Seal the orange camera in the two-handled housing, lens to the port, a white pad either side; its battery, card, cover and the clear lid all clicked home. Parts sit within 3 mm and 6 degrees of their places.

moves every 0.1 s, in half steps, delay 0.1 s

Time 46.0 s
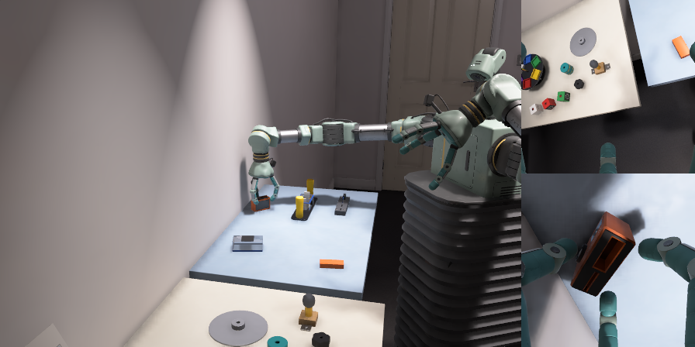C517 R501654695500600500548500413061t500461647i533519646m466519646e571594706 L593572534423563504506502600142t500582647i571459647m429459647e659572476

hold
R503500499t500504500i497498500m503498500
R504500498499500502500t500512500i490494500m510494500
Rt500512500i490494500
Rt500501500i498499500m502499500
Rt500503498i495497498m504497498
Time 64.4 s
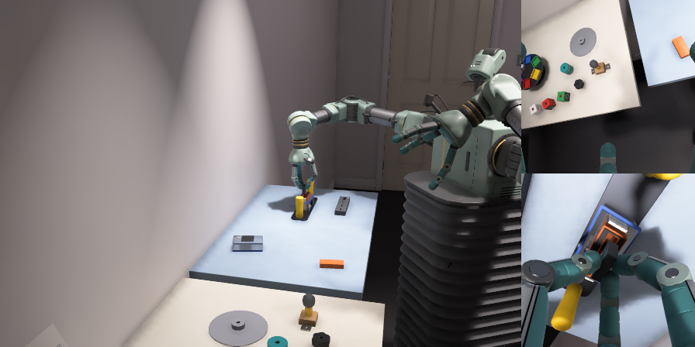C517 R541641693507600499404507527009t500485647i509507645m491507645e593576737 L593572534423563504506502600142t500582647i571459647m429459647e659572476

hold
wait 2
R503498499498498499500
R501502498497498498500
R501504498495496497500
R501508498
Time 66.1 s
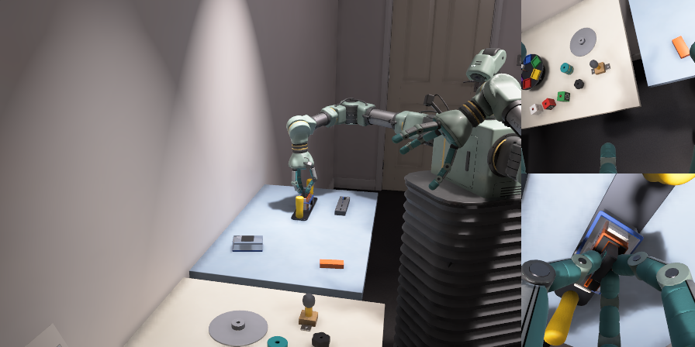C517 R541646692508600497404509525009t500485647i509507645m491507645e593578736 L593572534423563504506502600142t500582647i571459647m429459647e659572476

Rt500512494i492492494m508493494
Rt500517492i486489490m514490490
R502502501t500517491i486489490m514490490
R502508501
R502514501i487489491m513489491
R502520501
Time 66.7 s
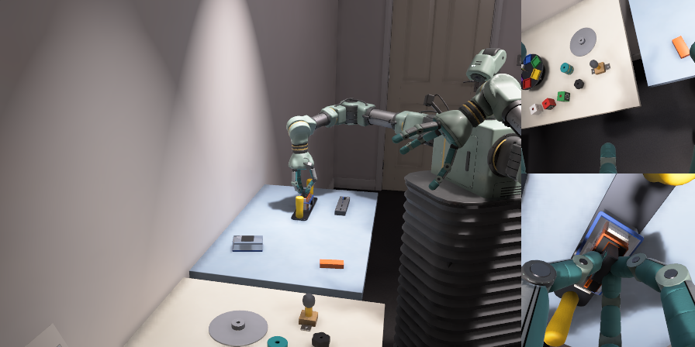C517 R541646692508600496404509525006t500486646i507507644m494507644e593578736 L593572534423563504506502600142t500582647i571459647m429459647e659572476

R502520501
R502518501
hold
hold
hold
R502500501t500508497i493494496m506494496
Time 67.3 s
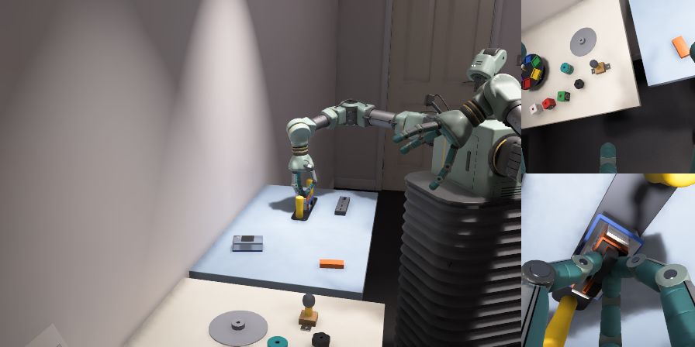C517 R541648692508600496404509525005t500486646i506507644m495507644e592579736 L593572534423563504506502600142t500582647i571459647m429459647e659572476

R502496501t500499500i499500500m501500500
R502494501t500498500i501501500m499501500
Rt500498500i502501500m498501500
Rt500498500i503501500m497501500
R503492502i502501500m498501500
R502472501
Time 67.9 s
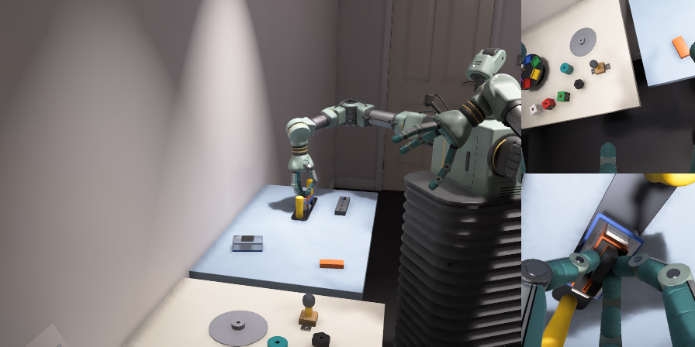C517 R541648692508600497404509525011t500483647i509509644m492509644e592579736 L593572534423563504506502600142t500582647i571459647m429459647e659572476

R503454499i501500500m498501500
R508452498503502509500i504500501m496500501
R517464497508504517500t500499500i505500502m494500502
R517480497508504517500i505501502m495500502
Rm496500501
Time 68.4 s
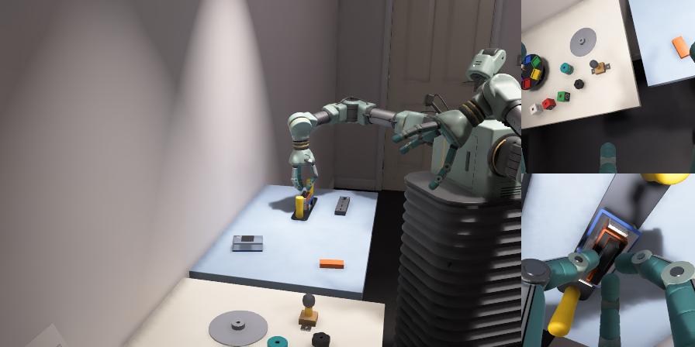C517 R541642692505600498404506526016t500482647i513509645m488509645e594577737 L593572534423563504506502600142t500582647i571459647m429459647e659572476

R507494500
Ri501500500
Ri501500500
hold
Rt500504500i497498500m503499500
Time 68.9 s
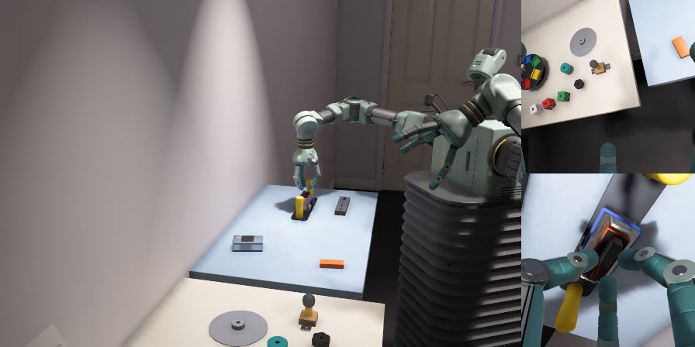C517 R543641692500600500404500527021t500481647i516510646m484509646e596577739 L593572534423563504506502600142t500582647i571459647m429459647e659572476

Rt500505500i496497500m503498501
Rt500505500
Rt500505500i496497500m504498500
Rt500505500i496498500m505497500
Rt500505500i496498500m505497500
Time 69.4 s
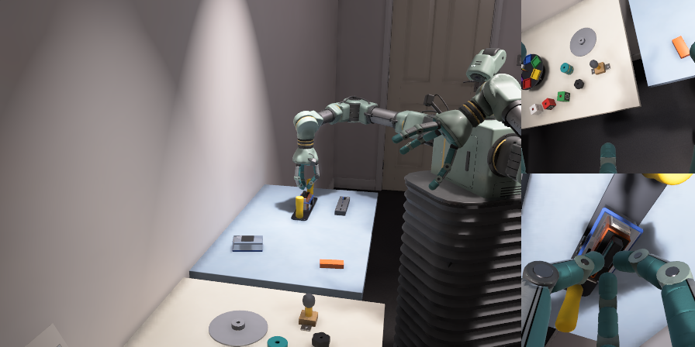C517 R543641692500600500404500527010t500488647i511506647m488507647e596577739 L593572534423563504506502600142t500582647i571459647m429459647e659572476

Rt500505500i496498500m505497500
Rt500505500i496497500m505497500
Rt500504500i496497500m505497500
R503506499t500503499i497498499m504498498
R503514499t500506497i494496497m507496496
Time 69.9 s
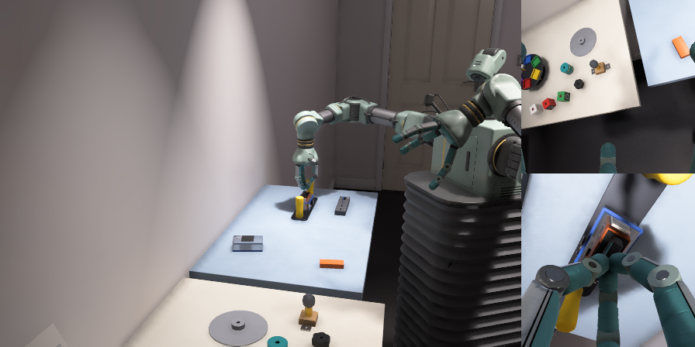C517 R543641692500600500404500527000t500493648i507504648m493504648e596577739 L593572534423563504506502600142t500582647i571459647m429459647e659572476

R503522499i493496496
R500524500
R502524501
R502526501
R503532499500498500500i494497497
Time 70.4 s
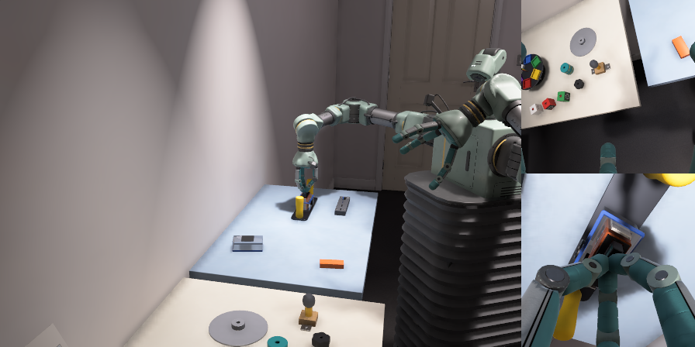C517 R543644692500600500404500527000t500493647i506504647m493503647e595578739 L593572534423563504506502600142t500582647i571459647m429459647e659572476

R503538499i495497497
hold
R502528501t500505497
Ri495498498m506498498
Ri496499498m506499498
hold
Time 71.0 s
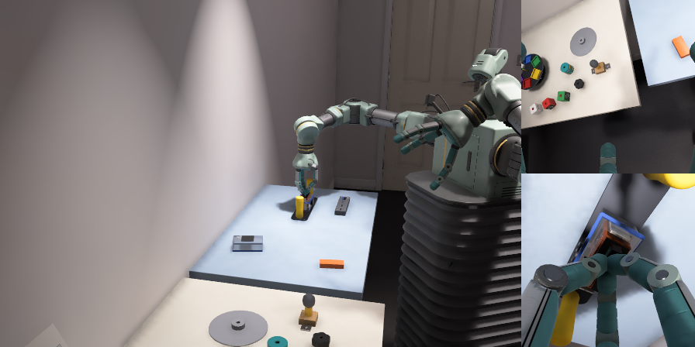C517 R542646692499600500404499527000t500492647i506503646m493502646e595579739 L593572534423563504506502600142t500582647i571459647m429459647e659572476

hold
R504506501t500505498m506499499
R506488502501500498500t500502498i498501499m503501499
R519472508502500508500t500495499i504504501m496505501
R532462514504500519500t500488500i510507501m490507501
R546460521507500533500t500488500i510506501m490507501
R555468522510500543500
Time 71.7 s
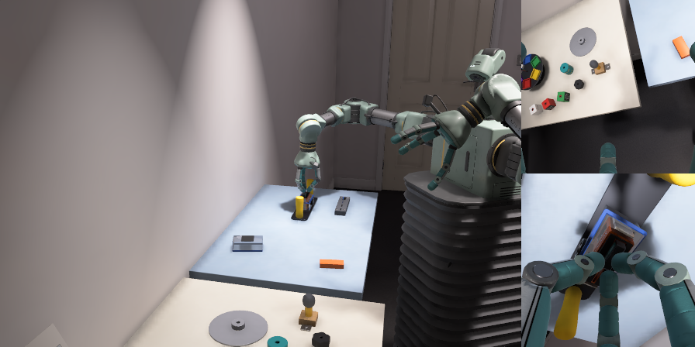C517 R544643693495600502404495527013t500485647i512508646m488508647e597578740 L592573534423564504506502600142t500582647i571459647m429459647e659572476

R561480521512500547500m497502500
R565486521514500545500i501500500
R578492523m500499500
R591494526505500511500t500501500
R593496526500500486500m500499500
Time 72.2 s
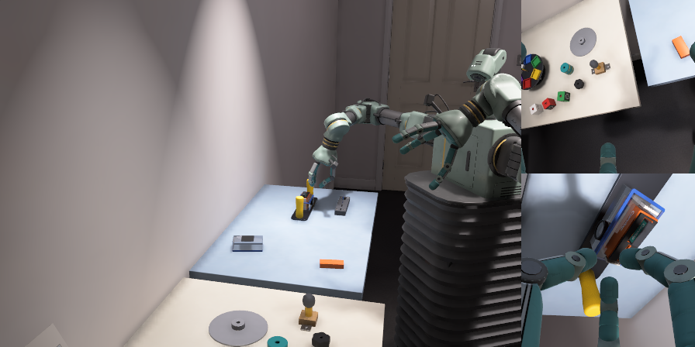C517 R555640697470595509409468525024t500480646i517510647m483511647e611581750 L593572534423563504506502600142t500582647i571459647m429459647e659572476

R590498523495500468500i499499500
R593502518490500460500
R599508517489502459500
R592514513491502470500
R577518510
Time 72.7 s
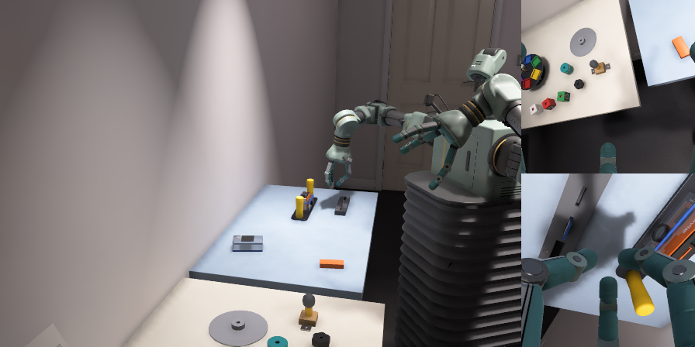C517 R573641701487599505404486526022t500481646i516510647m483510647e621583754 L593572534423563504506502600142t500582647i571459647m429459647e659572476

R552514505497500491500
hold
hold
R504500501
hold
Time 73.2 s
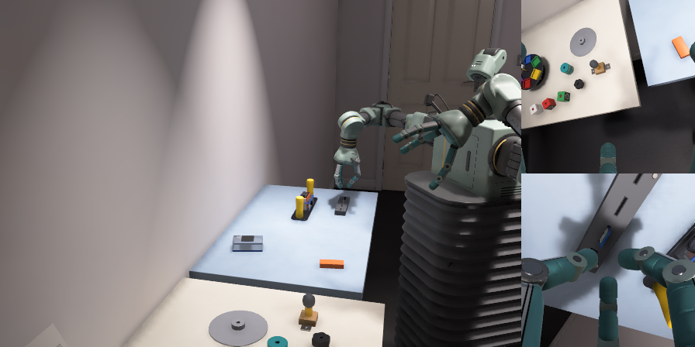C517 R581643702493600503404493527022t500481646i516510647m483510647e627585756 L593572534423563504506502600142t500582647i571459647m429459647e659572476

hold
R501520503498500496500
R499540502497500493500
R498562503495500489500
R496568502496500488500
R498564503
